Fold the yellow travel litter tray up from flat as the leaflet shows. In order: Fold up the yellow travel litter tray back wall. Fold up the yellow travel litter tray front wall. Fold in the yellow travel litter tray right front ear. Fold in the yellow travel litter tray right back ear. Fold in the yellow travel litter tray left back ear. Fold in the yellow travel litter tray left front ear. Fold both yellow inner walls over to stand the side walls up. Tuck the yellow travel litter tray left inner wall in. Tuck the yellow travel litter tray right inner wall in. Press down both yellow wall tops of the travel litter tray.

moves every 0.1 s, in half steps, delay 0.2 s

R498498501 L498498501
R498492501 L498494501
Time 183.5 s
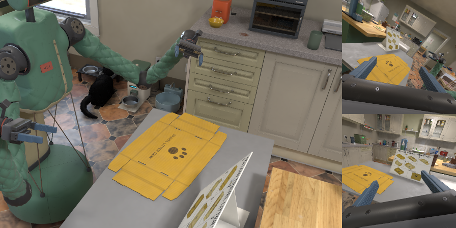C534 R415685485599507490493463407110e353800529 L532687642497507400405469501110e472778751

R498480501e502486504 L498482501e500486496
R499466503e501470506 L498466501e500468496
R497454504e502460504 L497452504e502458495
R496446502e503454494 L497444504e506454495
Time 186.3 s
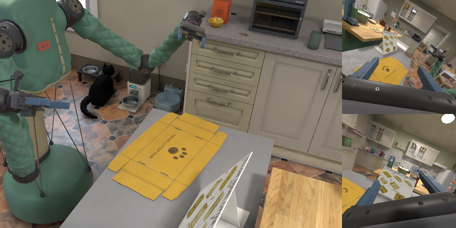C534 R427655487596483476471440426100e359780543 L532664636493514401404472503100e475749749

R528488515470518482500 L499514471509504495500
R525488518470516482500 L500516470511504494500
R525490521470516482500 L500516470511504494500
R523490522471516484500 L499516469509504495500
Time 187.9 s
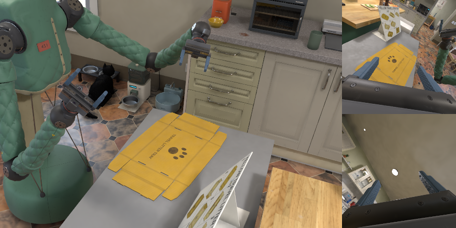C534 R447647509555419480421442520100e345789554 L534681609483543411402484512100e486739735

R510492540470512482500 L500518470509506495500
R509494543467512481500 L503518471511506494500
R508498541467510481500 L501518472511504494500e510488468
R507498539467510481500 L501518472511504494500e509490466
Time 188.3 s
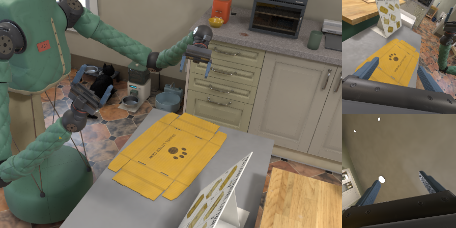C534 R450646518542410495418459539100e335781535 L535686602481550415402487514100e488736731

R508500537469508480500 L501516472511506494500
R509502538468508478500 L501516472511506494500
R509504538468508478500e524464460 L502518474509506495500
R509506538468508478500e527466465 L502518474509504495500
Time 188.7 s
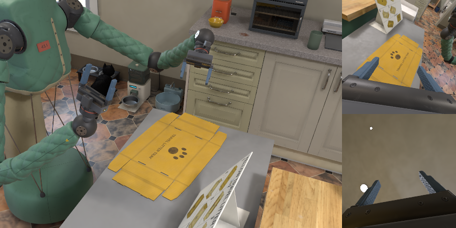C534 R452646524530405512417480552100e332771521 L536689596480556420402489517100e491733725

R509508538468506478500e529464465 L502518474511504494500
R508512537469506480500e529468469 L500516475511506494500
R508514537468506478500e533470473 L502518474511506494500
R508516537467506476500e536472479 L502518474511506494500
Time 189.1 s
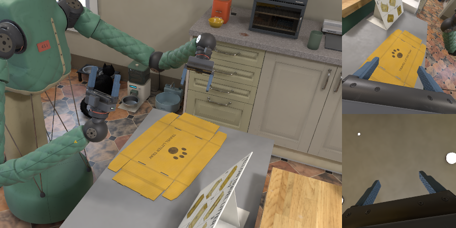C534 R454649533514407535419510558100e337763513 L537695589479564426403491521100e493729720

R508522537467506476500 L502518474511506494500
R508526537469506476500 L502518474511504494500
R509528534472506476500 L502518474511504494500
R510530536472506476500 L501516477509506495500
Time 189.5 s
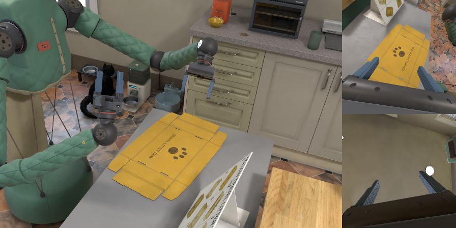C534 R456654540501417556426537556100e343758508 L537700582478571433403493525100e495726714

R509534534471506475500 L500516475509506495500
R510536533470504473500 L502518474511506494500
R512538532471504475500 L503518476511504494500
R512538532471504475500 L501516477511504494500
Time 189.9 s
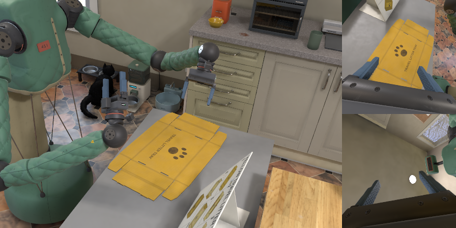C534 R458662547489432572438562549100e350754506 L538704576478576439404495528100e496722708

R510542531472504472500 L501518477511506494500
R510542528473504474500 L502516478511506494500
R512544527472502472500 L504518478511506494500
R511542526472502472500 L501518477509506495500
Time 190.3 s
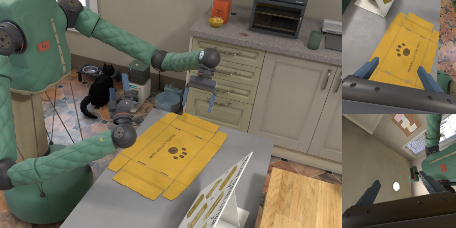C534 R461672553479452585454582535100e357750506 L539709570479582447405496532100e497718702

R513544525473502474500 L501518477509504495500
R513544525472502472500 L502518478511504494500
R513544525472500472500 L502516478510506493500
R512546523473500474500 L502516478510506493500e496486454
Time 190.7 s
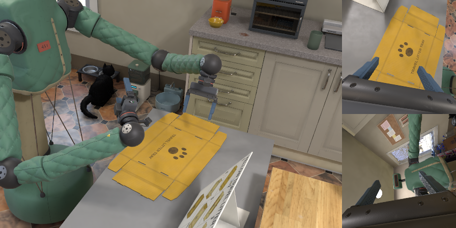C534 R464682558473475593473595517100e363747505 L540714564480587454406497535100e498714695

R513546520473500474500 L502516478511506494500e495486451
R514544518472500472500 L502518478511506494500
R514544518472498472500 L503518480511504494500
R514542518472498472500 L501516481509504495500
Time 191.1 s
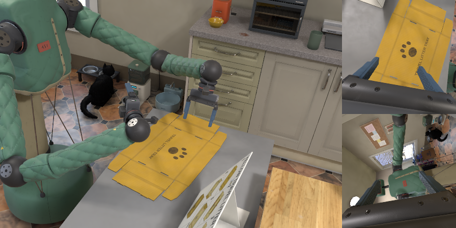C534 R468693562470501595494600497100e368744505 L541718559482591463408498540100e498711688

R516542517473498471500e520476492 L501516481509506495500
R515544515473496471500e515464481 L503518480511506494500
R515540512474496473500e510452472 L500518479511506494500
R517540511473496474500e510452472 L501516481511504494500
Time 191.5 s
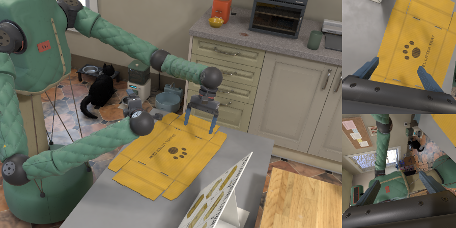C534 R471702565471523593513597480100e372740504 L541722555483594469410498543100e497708681

R516540510472496472500e513470486 L502516483511504494500
R516540510473496471500e515488499 L502518483511506494500
R516538510473494471500 L503518485510506493500
R518538509473492471500 L502518483510506493500
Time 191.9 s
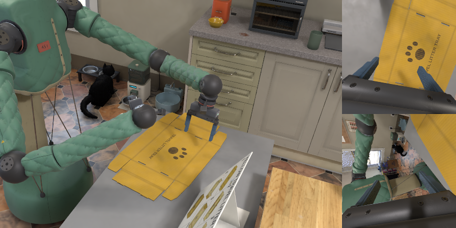C534 R475713567476549584535585460100e373731498 L542728549486597479411497546100e496704673

R519536506474492473500 L503516485509506495500
R518536504473490474500 L501518484509506495500
R516534505473488474500 L500518487511504494500
R516534505473488474500 L501516488511504494500
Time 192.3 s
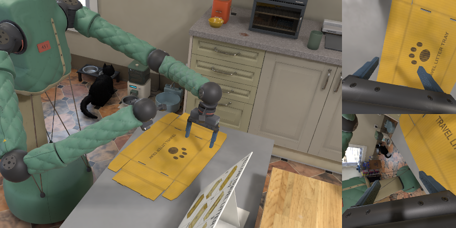C534 R479722568484569571554566448100e375730498 L543733545489599487414497550100e494701666

R517532502474488475500 L502512490509506495500
R516530501474488475500 L501512493507504496500
R512520501482492482500 L500508496505502497500
R504506503
